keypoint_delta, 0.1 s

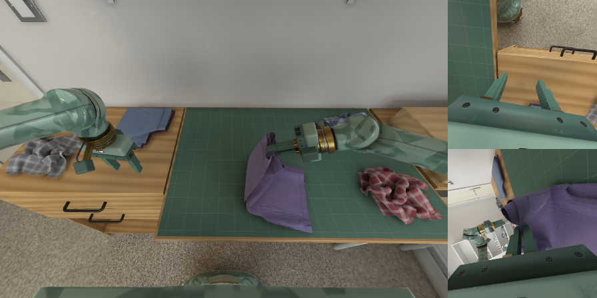R 141 386 300, -87 48 13, 47 88 -6, 6. L -283 413 260, 1 100 0, -99 1 14, 60. Base. Head 0 52. Camera 1325, 0 78 62, 100 0 0

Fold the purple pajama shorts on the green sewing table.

R528514496497493500491486501 L500500500 B500500500 E500500
